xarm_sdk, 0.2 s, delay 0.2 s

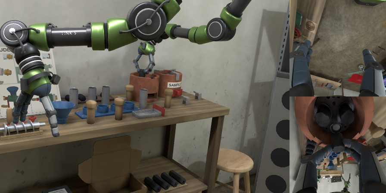R 646 -233 158, -11 39 -91, -98 -17 5, 23, tips 0 -20 144, 12 20 146, -12 20 146. L 442 594 137, 0 0 -100, -100 0 0, 126, tips 0 75 145, 12 -74 147, -12 -74 147. Base. Camera -224 1122 457, 51 -82 -26, -84 -54 8
right.set_servo_cartesian([646.5, -233.4, 158.4, 176.8, 23.8, -81.7])
right.set_gripper_position(158)
right.move_thumb(0.0, -20.1, 144.3)
right.move_index(11.5, 20.4, 145.9)
right.move_middle(-11.5, 20.5, 145.9)
left.set_servo_cartesian([442.3, 593.7, 137.5, 179.9, -0.1, -90.0])
left.set_gripper_position(850)
left.move_thumb(0.0, 75.2, 145.4)
left.move_index(11.5, -74.1, 146.5)
left.move_middle(-11.5, -74.1, 146.5)
base.move(0.0, 0.0, 0.0)

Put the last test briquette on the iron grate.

right.set_servo_cartesian([647.1, -234.3, 115.0, 176.9, 23.2, -82.1])
right.set_gripper_position(58)
right.move_thumb(0.0, -7.1, 139.5)
right.move_index(11.5, 9.9, 142.7)
right.move_middle(-11.5, 9.5, 142.5)
left.set_servo_cartesian([442.2, 593.6, 137.6, 179.8, -0.1, -90.0])
